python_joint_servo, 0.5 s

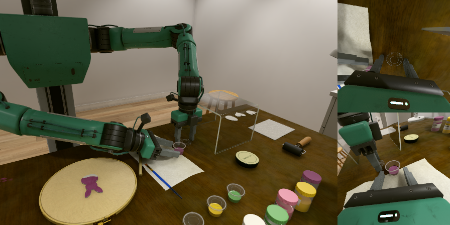R joints 67 -2 -85 55 119 -22 123, 695 274 22, 22 90 -37, 97 -24 -1, 56. L joints 101 47 -122 84 100 -67 34, 655 359 15, 0 1 -100, 0 100 1, 57. Torso joints 504. Camera 1186 -84 422, -76 52 -40, 54 84 5
right.servo_j([1.161, -0.039, -1.486, 0.958, 2.083, -0.381, 2.154])
right.gripper.move(0.056)
left.servo_j([1.757, 0.812, -2.125, 1.472, 1.741, -1.174, 0.586])
left.gripper.move(0.057)
torso.move(0.504)

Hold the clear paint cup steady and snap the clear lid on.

right.servo_j([1.135, -0.087, -1.452, 0.886, 2.087, -0.399, 2.105])
right.gripper.move(0.049)
left.servo_j([1.748, 0.810, -2.124, 1.464, 1.738, -1.168, 0.583])
